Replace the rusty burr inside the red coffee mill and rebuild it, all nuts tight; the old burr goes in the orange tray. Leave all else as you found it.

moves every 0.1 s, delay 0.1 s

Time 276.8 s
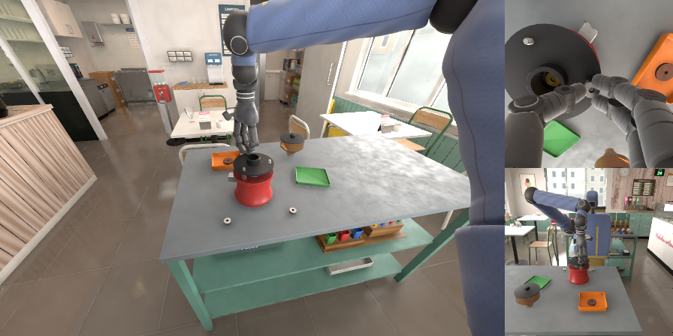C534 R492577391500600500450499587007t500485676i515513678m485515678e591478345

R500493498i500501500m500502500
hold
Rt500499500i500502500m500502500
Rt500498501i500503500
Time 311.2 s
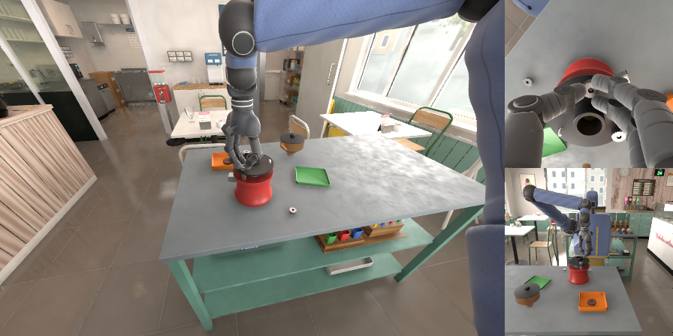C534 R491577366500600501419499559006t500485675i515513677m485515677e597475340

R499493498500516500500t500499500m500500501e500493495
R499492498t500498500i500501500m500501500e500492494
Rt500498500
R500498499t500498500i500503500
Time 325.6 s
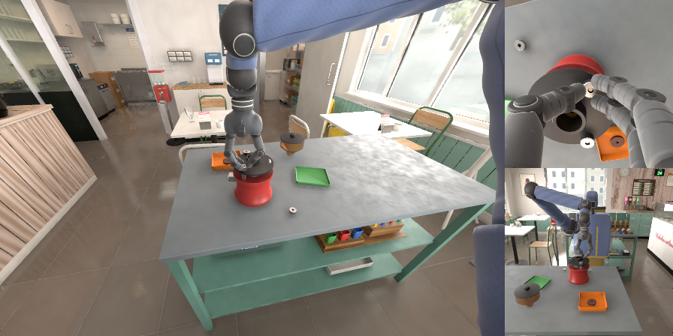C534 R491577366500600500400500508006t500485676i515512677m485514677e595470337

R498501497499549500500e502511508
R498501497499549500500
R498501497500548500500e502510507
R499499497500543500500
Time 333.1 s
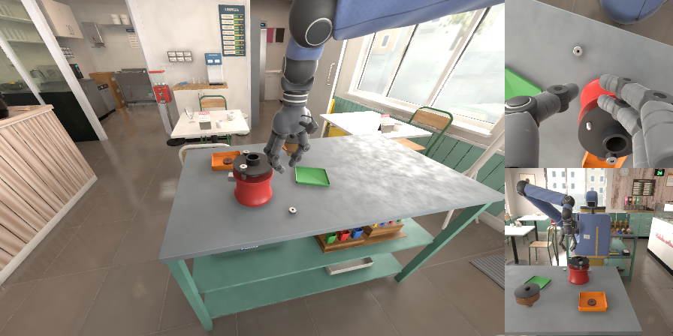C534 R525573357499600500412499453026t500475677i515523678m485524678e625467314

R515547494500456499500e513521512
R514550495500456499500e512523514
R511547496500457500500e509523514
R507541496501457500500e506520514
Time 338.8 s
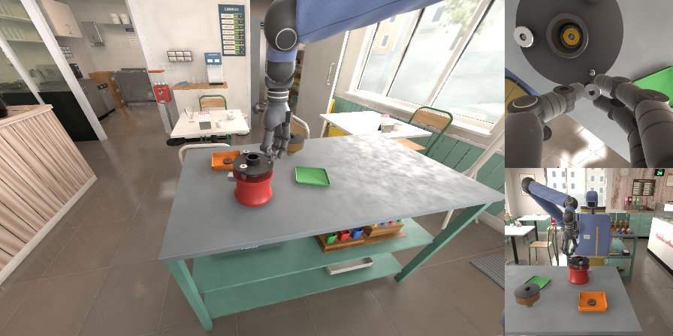C534 R516573374501600500561500579011t500483676i515516678m485517678e609461320

hold
R498499499t500510496
R497499501
R496499502
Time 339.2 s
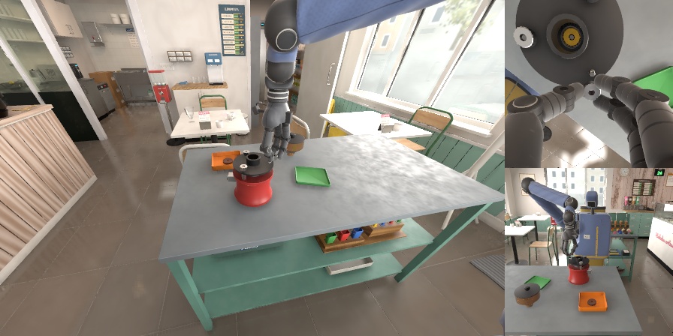C534 R516573374500600500561500579012t500483677i515516678m485517678e609461320

R495499502
R494498502
R495498502
R495498503
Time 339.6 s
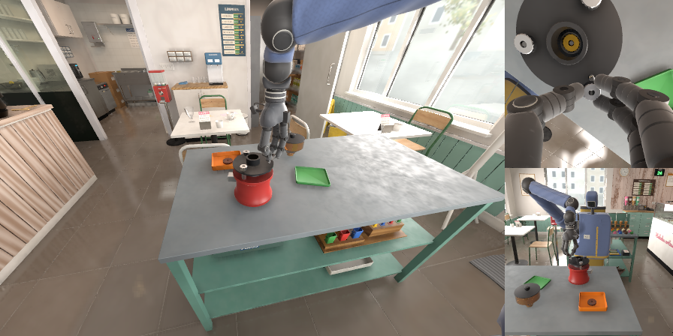C534 R514573376500600500561500579011t500483676i515516678m485517678e607461321

R495499503
R495499502
R497501500
R499503499
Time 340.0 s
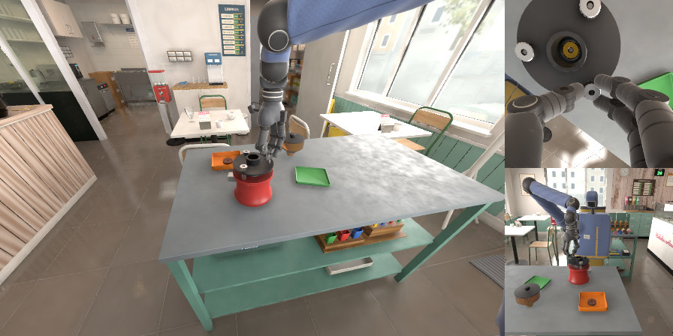C534 R513574377500600500562500579011t500483676i515516678m485517678e605461322

R500504499
R499504499
R499503498
R499503498
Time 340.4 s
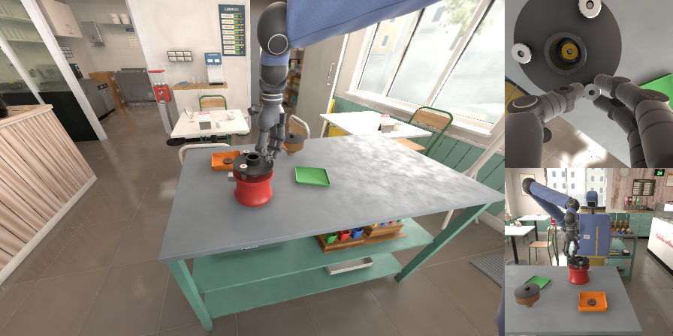C534 R513575378500600500562500579011t500483676i515516678m485517678e606462324

R499503499
R499504499
R499503499
R499502499t500511496i500490496m500492497
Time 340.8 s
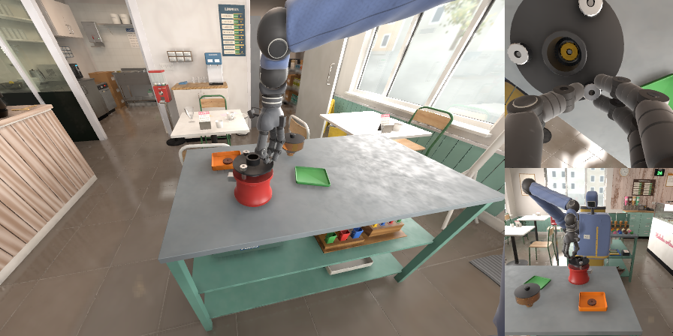C534 R513578377501600500562500579011t500483676i515516678m485517678e606463325

R499498499t500513495i500489496m500491497
hold
hold
hold
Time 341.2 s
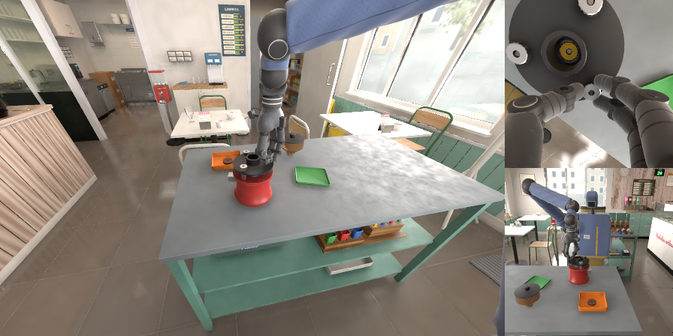C534 R513578377500600500562499579011t500483676i515516678m485517678e606463325

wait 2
R499499500500520501500t500509497i500492497m500494498
R499499500500540501500t500508497m500495498
R499499500500546500500e504510508
R499499500500546499500t500509496m500494498
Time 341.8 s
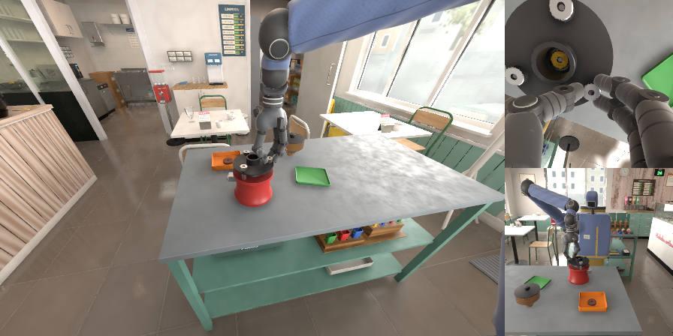C534 R513578378500600500587500549012t500482677i515516678m485517678e608466326

R499499500500546500500t500510496e503509507
R499499500500547500500t500510496m500494498
R499499501500547500500
R499501501500548499500i500489496m500496499e501509508
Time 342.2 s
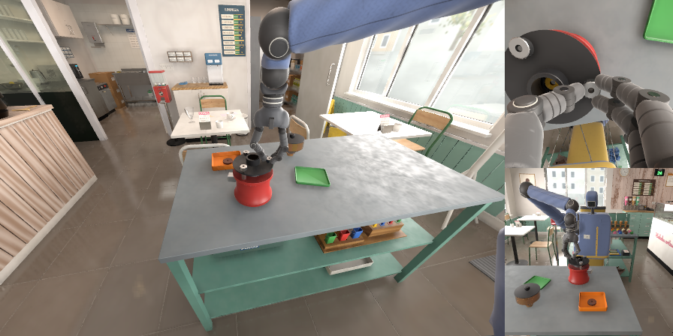C534 R512577378499600500598501481010t500483676i515517678m485515677e609469329

R500500500500548499500
R501499500500547499500e501508506
R501499500500547499500
R501499499500547499500e502509506
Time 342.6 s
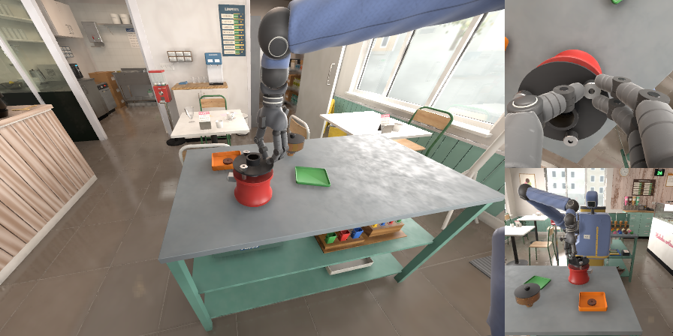C534 R513577379500600500561500421011t500483676i515517678m485516678e611472331

R501499499500547500500
R501499498500547500500e504508505
R501498498500546500500
R501498497500545500500
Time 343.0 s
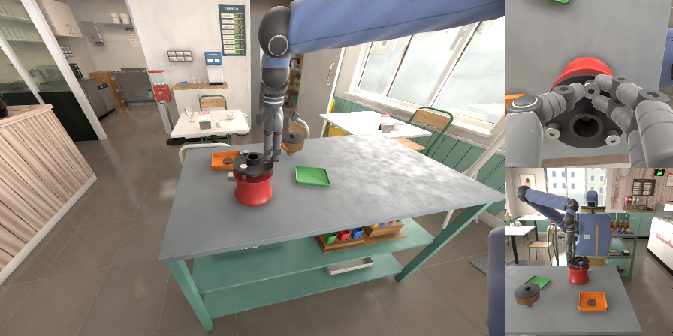C534 R513577379500600500493500400011t500483676i515517678m485515678e612476333

R501499497500544500500e502507503
R500499497499543499500e497492495
R500498496499542499500e497491494
R500498496500543500500e502501500
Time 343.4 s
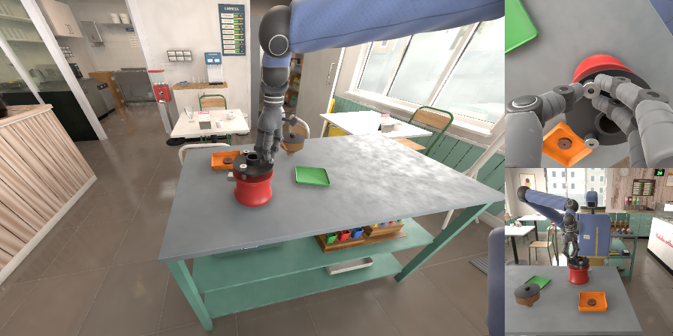C534 R513577378500600500438500421011t500483676i515517678m485515678e612476333

R500499497500545500500e504507504
R499501498500546500500i500495497
R499501497500547499500e501504503
R499501497500545499500e497492495
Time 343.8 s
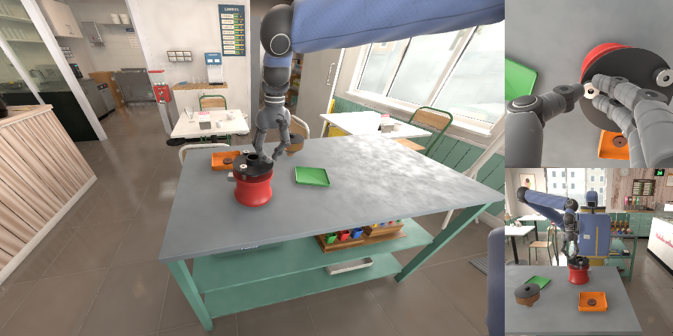C534 R514577378499600500401500487009t500483676i515513677m485516678e614477333

R498501497500543500500e498495496
R499500497500544500500
R499501497500544500500e503508505
R498500497500544500500t500507498i500496499m500495498
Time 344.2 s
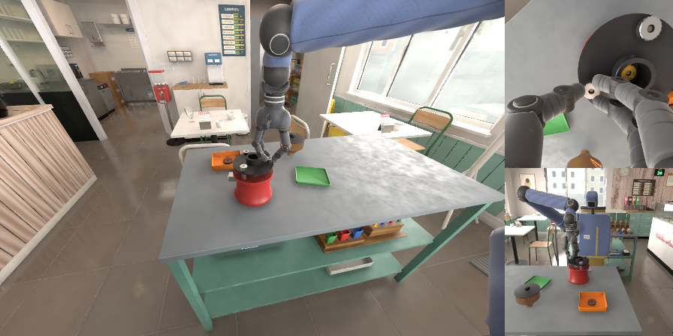C534 R514577377500600500415500552009t500484676i515514676m485517678e613476333

R498495498500528500500t500502499i500498499m500498499e500496497
R499489498500507500500t500499500i500501500m500501500e496483488
R499489498500483500500t500498500e496483488
R499495499500463500500e498490493
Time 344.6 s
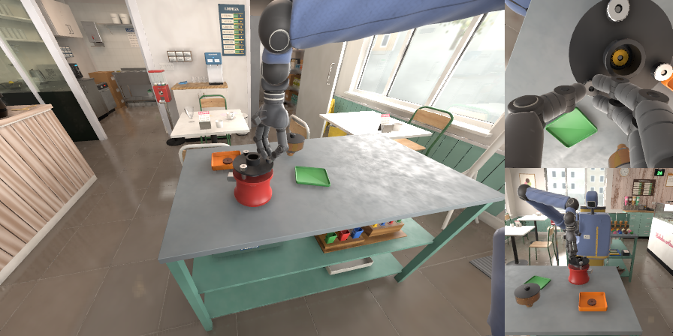C534 R514575377500600500436500577007t500485676i515514676m485516678e612473330

R500499501500455500500t500497500i500502501e499495496
R500500501500453500500t500498500i500503501
R500499500500453500500e497494495
R499498499500453500500
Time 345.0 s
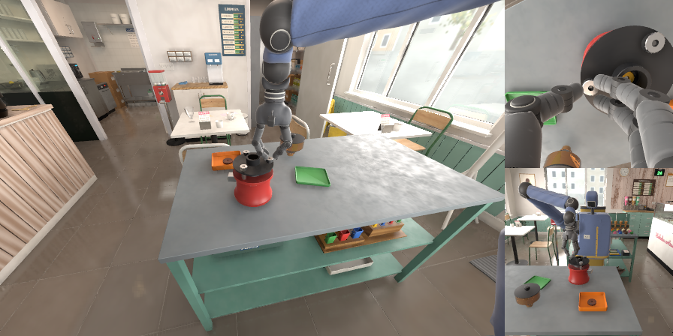C534 R514574378500600500401500515014t500481676i515516677m485518678e611469328

R498498499500454500500i500502501e496493495
R499499500500453500500
R499499501500453500500e496493496
R498499501500454500500i500499500m500499500
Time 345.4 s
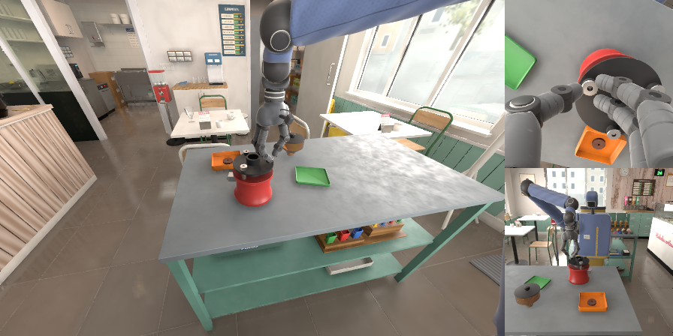C534 R514574378500600500416500446015t500481676i515518678m485518678e609465325

R498498500501454500500i500499500e495492495
R498498499501453500500
R498498498500453500500e495492494
R498499499500453500500
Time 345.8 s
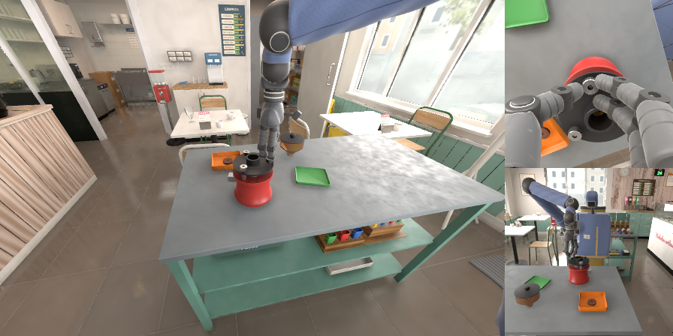C534 R514574379500600500473500404014t500481676i515517678m485517678e606461323

R498499500500453500500m500501500e494492494
R498499499500452500500
R498498498501452500500e494492493
R498498498501451500500
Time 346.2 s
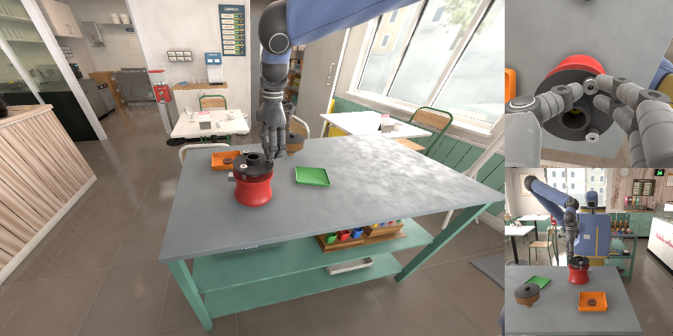C534 R513574379500600499535499406014t500481676i515517678m485517678e603457320

R498498498500451500500e493491493
R498499498500452500500
R498499498500451500500e493491492
R499499498500451500500
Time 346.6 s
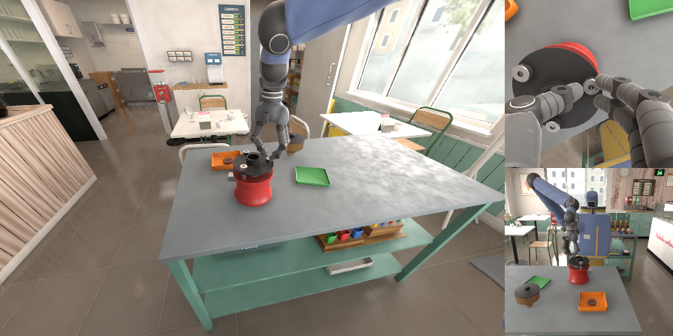C534 R513574378500600500593500464014t500481676i515517678m485518678e600453316

R499498498500451500500e493491492
R499498498500451500500
R500499498500452500500e493491491
R500500498500456500500t500503501i500496500m500496500
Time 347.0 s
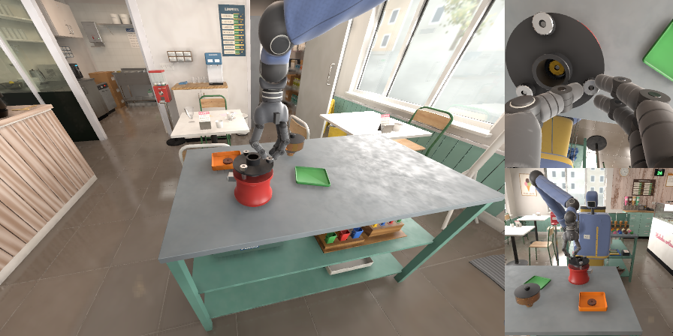C534 R513574378500600500592500538014t500481676i515517678m485518678e596448312

R499504498500472500500t500504501m500495500
R499509498e506508510
R500507499500499500500t500502499m500498499e508510511
Rt500504498i500496499m500496499e504505505
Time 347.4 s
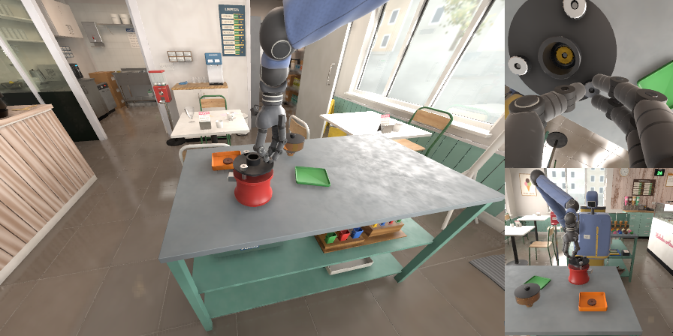C534 R513576378500600500574500567008t500484677i515513678m485514678e594447311

Rt500505497i500498499m500498499
Rm500498500
R499502499500504500500e505506507
R499502499500520500500e522526523
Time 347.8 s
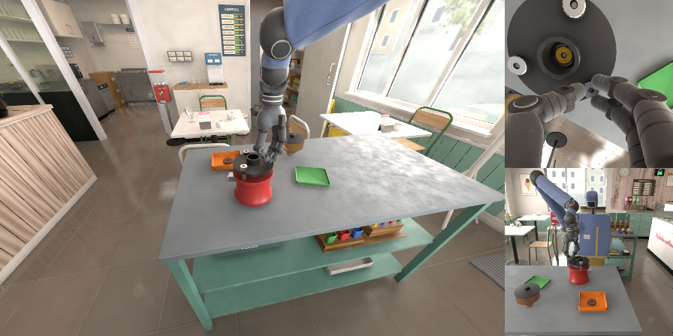C534 R513576378500600500574500567007t500484676i515513677m485514677e595448312

R499502499500538500500e528536531
R500502500500547500500t500502500i500497500m500496499
R499502500500549500500
R498502499500550500500t500504499i500499500
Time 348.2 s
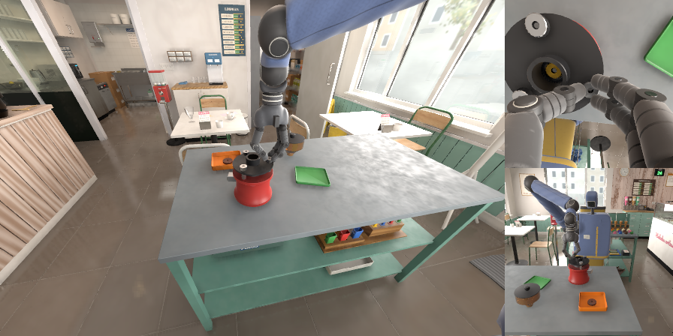C534 R513576378500600500599500517006t500484676i515512677m485513677e602457320

R499502499500550500500e507513510
R499502499500549500500
R499502499500549500500e506512510
R500502499500550500500
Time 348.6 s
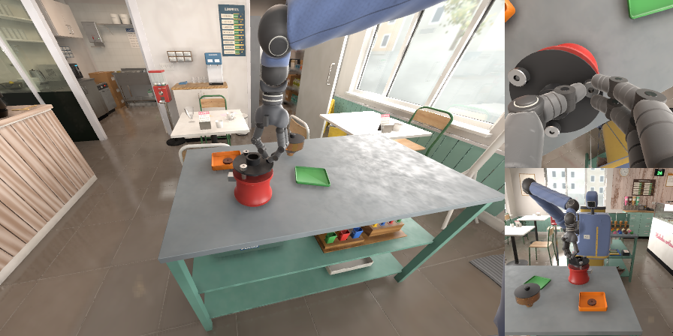C534 R513576379500600500584500445006t500485676i515513677m485514677e606462324

R500502499500549500500e506512509
R500502499500547500500
R500502498500545500500e502505504
R500502498500545500500e501503502
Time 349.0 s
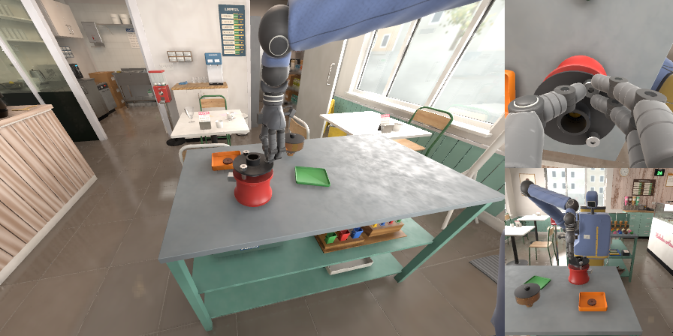C534 R513576379500600500535500406006t500485676i515512677m485513677e608466327

R499502498500546500500
R500502498500547500500e505510507
R500502498500548500500
R500502498500548500500e505511507
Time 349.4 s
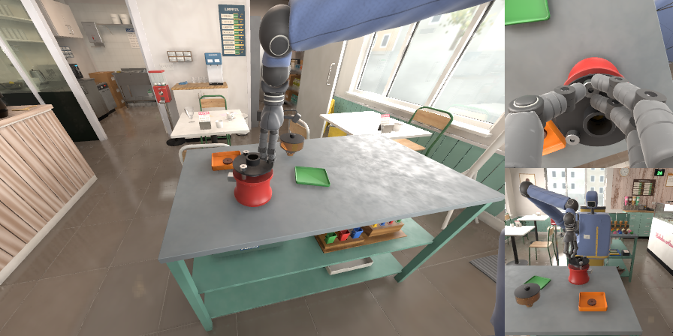C534 R514576379500600500458500409006t500485676i515512677m485513677e609468328

R500502498500547500500
R500502497500547500500e504511507
R500502497499547500500
R499502497499548500500e504510507
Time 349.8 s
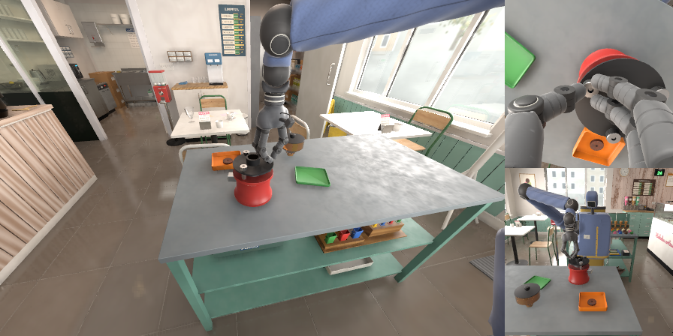C534 R514576378500600500409500459006t500485676i515512677m485513677e611471330

R499502497500548500500
R499502496500548499500
R499502497500548499500e503510506
R499502497500547500500
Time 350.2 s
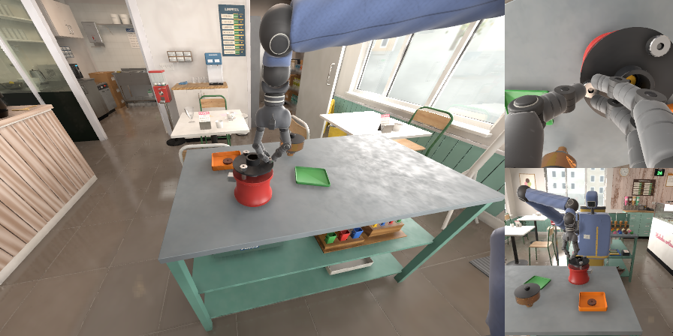C534 R514576378500600500404500530006t500485676i515512677m485513677e613475332

R499502496500545500500e504509505
R499502497499545500500e502506505
R498499497499536500500t500501500m500498500e499497498
R499494497500519500500t500499500i500499500m500499500e498489492
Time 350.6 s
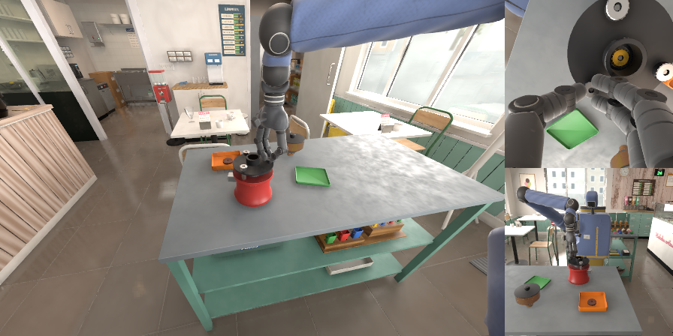C534 R514576377500600500443500582006t500485676i515513677m485514678e613477333

R499491497500498500500t500498500i500501500m500501500e496483487
R500494498500476500500i500502500m500502500e496485489
R500497500500463500500m500501499e497490493
R500499501500458500500t500498500i500503500
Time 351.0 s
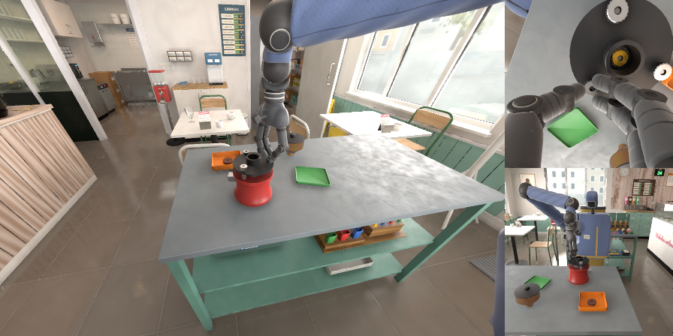C534 R514574377500600500431500572009t500484676i515514677m485516678e611470329

R500499500500455500500t500498501i500503500m500501500e498494496
R499499500500453500500
R499498500500454500500e497494495
R499498500500454500500m500501500
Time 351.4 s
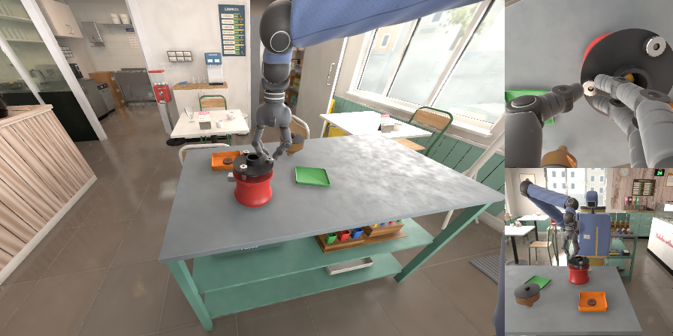C534 R514575377500600500402500520012t500482676i515516677m485517678e610467326

R499498500501454500500
R499499500501455500500
R499499500500456500500
R498499500500457500500
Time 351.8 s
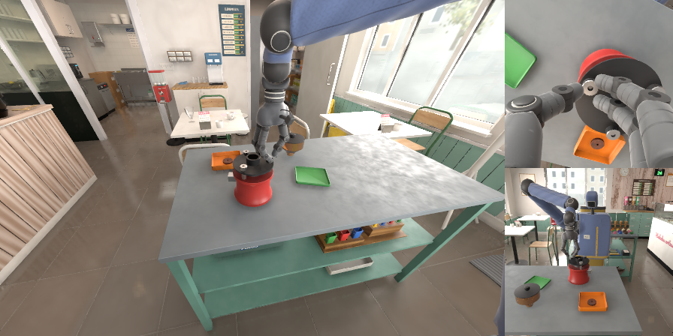C534 R514574378500600500417500445013t500481677i515517678m485517678e608464324

R497499500500455500500e495494497
R498498499500454500500
R498498499500453500500e495492494
R498499499501452500500
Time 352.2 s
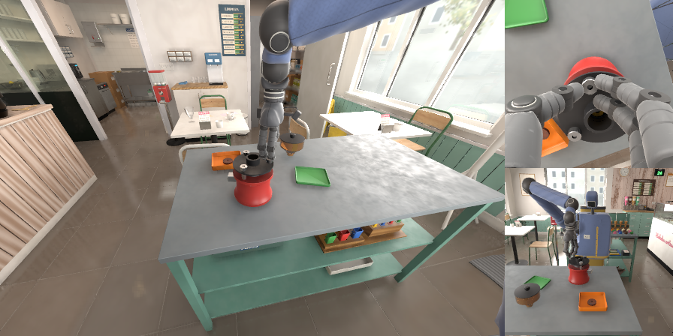C534 R514574378500600499472499404013t500481677i515517678m485517678e606461323

R498499499501452500500e494492494
R498499499500452500500
R498499499500452500500e493491494
R498498499500451500500
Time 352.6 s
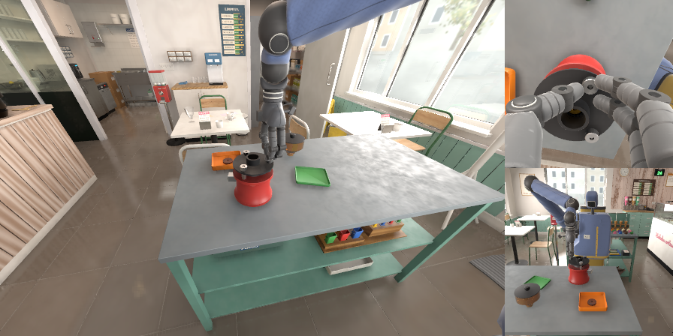C534 R513574379500600500545500411013t500481677i515517678m485517678e603457320

R498498497500451500500
R498499497500452500500e494492492
R499499498500452500500
R499498498500452500500e494490491
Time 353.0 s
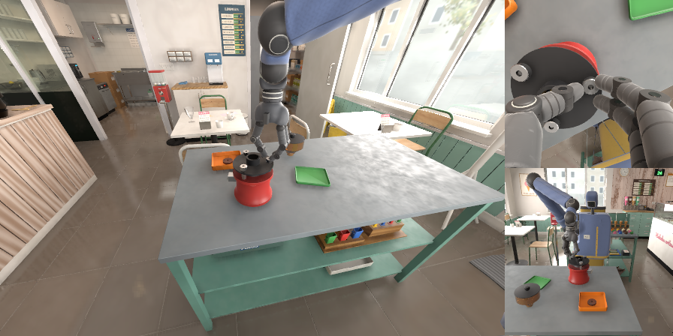C534 R513574378500600500590499457013t500481677i515517678m485517678e599452316

R499499498500451500500
R499498498500452501500e493491491
R500499498500452501500
R500499498501456500500t500504500i500497500m500497500
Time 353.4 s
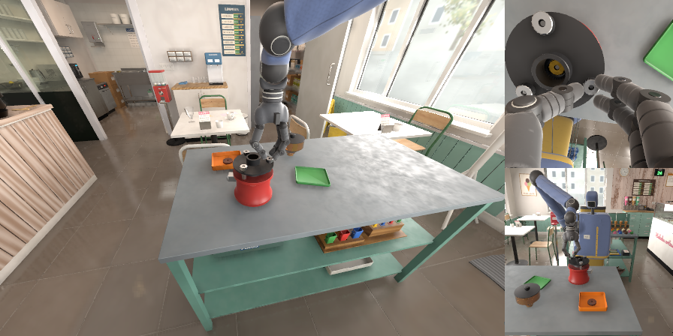C534 R513574378500600499595500530013t500481677i515517678m485517678e595448312

R499504498501473500500m500496500
R499509499500490500500t500501500i500501500m500501500e504508511
R500507499t500503499i500498500m500498500e506510511
Rt500505498i500497499m500497499
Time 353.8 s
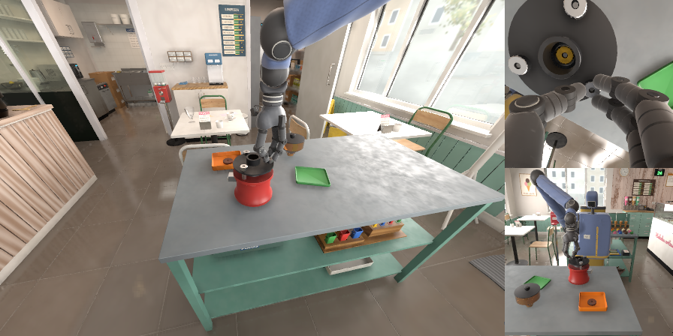C534 R513577378500600500574500568009t500484677i515515677m485515677e594447311

hold
hold
R499501499500521500500e510513513
R498501500500542500500
R499502500500550500500
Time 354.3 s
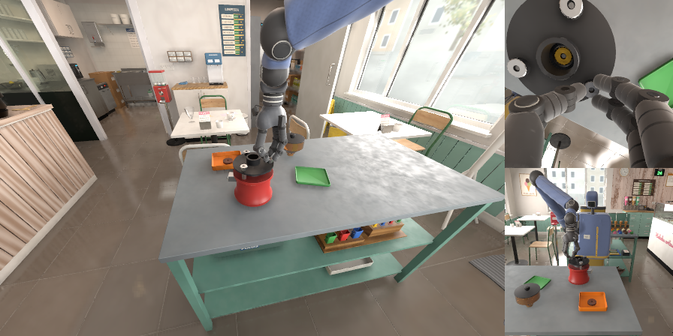C534 R513577378500600500581500558007t500485676i515515678m485515678e597449314

R499501500500549500500e507512512
R499501500500549499500
R500501500500550499500
R500502500500550500500e509513510
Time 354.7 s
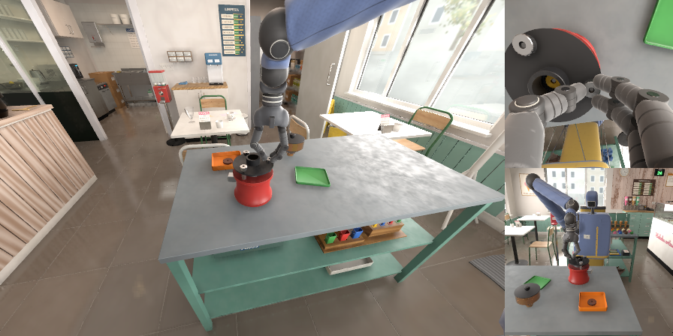C534 R513577378500600500599500487007t500485676i515515677m485515678e601455318

R500501499500551500500
R500501499500550500500
R500502499500549500500e507512509
R501501498500549499500
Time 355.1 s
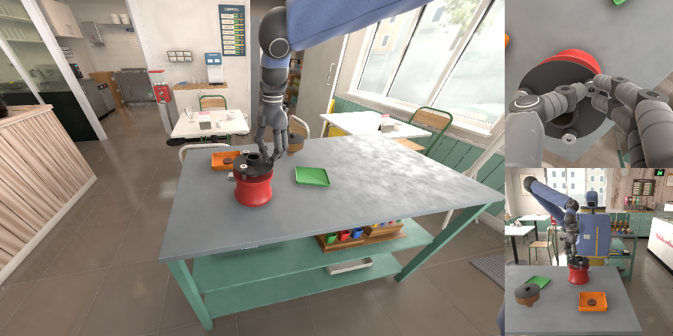C534 R513577379500600500563500423007t500485676i515515677m485515677e604460322

R500501498500550499500
R501502498500549500500e507512509
R501501497500548500500
R500501497500548500500e506511508
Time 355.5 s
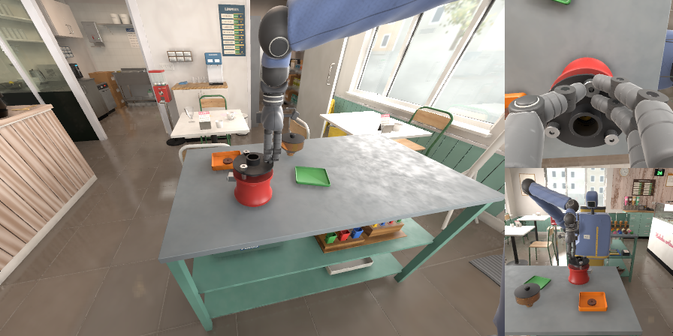C534 R513577379500600500495500400007t500485676i515514677m485514677e607463324

R500502497499548500500
R500502497499548500500e506512508
R500501497500548500500
R500501496500547500500e505511507
